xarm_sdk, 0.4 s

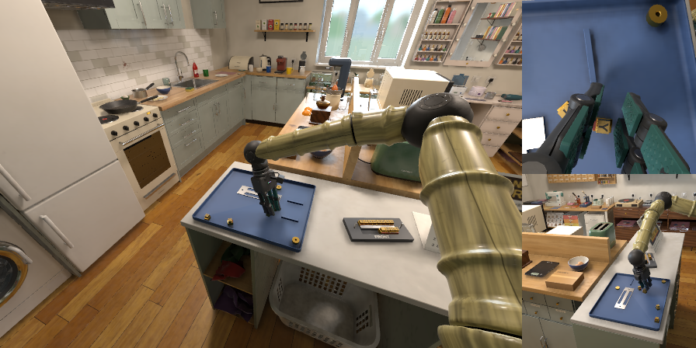R 704 -46 934, -26 -26 -93, -72 70 0, 24. Base. Camera 138 -1 1507, 81 0 -59, -1 -100 0
arm.set_servo_cartesian([704.3, -46.1, 933.7, 179.8, -21.4, -134.2])
arm.set_gripper_position(179)
base.move(0.0, 0.0, 0.0)

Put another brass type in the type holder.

arm.set_servo_cartesian([703.7, -46.8, 926.6, 179.9, -21.3, -134.3])
base.move(0.2, 0.1, 0.0)
